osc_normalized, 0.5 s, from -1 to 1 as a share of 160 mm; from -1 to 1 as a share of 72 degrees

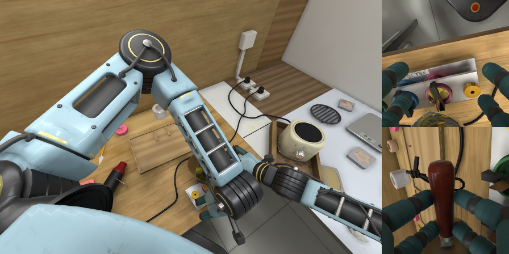R 423 30 104, 36 72 -60, -40 -46 -79, 15, tips 18 -16 131, 19 15 130, -19 14 130, -19 -13 131. L 257 14 106, 10 10 -99, -68 73 1, 70, tips 19 43 131, 19 -43 131, -19 -43 131, -19 43 131. Base. Head 26 51. Camera 122 32 628, 56 27 -78, 44 -90 0

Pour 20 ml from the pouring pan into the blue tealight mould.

[-0.006, -0.013, 0.005, 0.041, -0.023, 0.000, 0.99, 0.005, 0.005, -0.006, 0.000, 0.000, 0.000, 0.000, 0.000, 0.000, 0.000, 0.000, 0.000, 0.000, 0.000, 0.000, 0.000, 0.000, 0.000, -0.25, 0.000, 0.000, 0.000, 0.000, 0.000, 0.000, 0.000, 0.000, 0.000, 0.000, 0.000, 0.000, 0.000, 0.000, 0.000, 0.000, 0.000]
